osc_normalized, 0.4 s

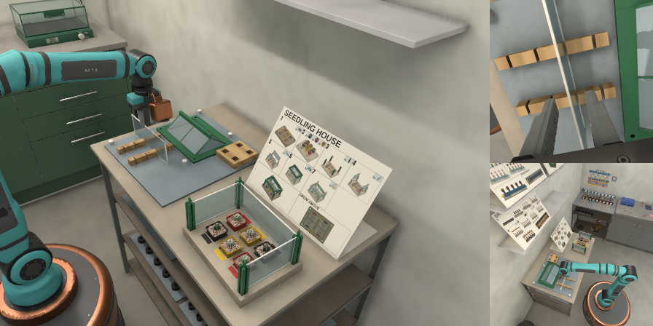R 595 18 132, 0 0 -100, 99 -10 0, 30. Base. Camera -60 -1062 865, 60 54 -60, 69 -72 4

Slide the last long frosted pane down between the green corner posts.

[0.001, -0.004, -0.124, 0.000, 0.000, 0.000, 0.45, 0.000, 0.000, 0.000]
